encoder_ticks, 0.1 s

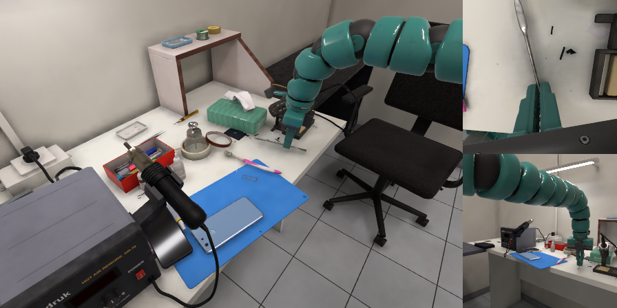R joints -8 28 -20 1 -3 -28 -15, 645 248 26, 4 9 -99, 89 -46 0, 4. Torso joints 653. Camera 75 454 472, 77 -6 -64, -9 -100 -2
1955,2361,1823,2061,2012,1732,1877,4,653

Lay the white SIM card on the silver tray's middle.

1944,2362,1832,2061,2012,1733,1880,5,653
